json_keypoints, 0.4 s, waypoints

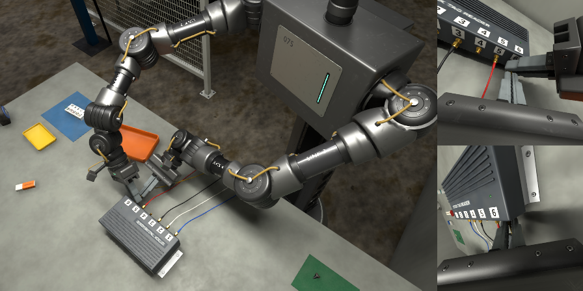R 634 -122 897, 2 62 -78, 23 -77 -60, 8. L 604 -125 899, 87 12 -48, 27 -93 26, 2. Base. Camera 668 384 1786, -34 -48 -81, -82 58 0
{"right": {"points": [632.1, -196.2, 991.1, 630.8, -111.2, 905.3, 637.1, -132.3, 888.7]}, "left": {"points": [499.6, -138.8, 956.6, 606.7, -134.7, 901.5, 600.9, -114.7, 896.0]}, "base": [0.0, 0.0, 0.000]}

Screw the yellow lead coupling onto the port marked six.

{"right": {"points": [623.1, -162.4, 1008.4, 627.9, -100.0, 903.9, 639.0, -138.7, 890.0]}, "left": {"points": [499.6, -139.3, 956.8, 606.4, -134.1, 901.4, 600.9, -115.3, 896.4]}, "base": [0.0, 0.0, -0.001]}
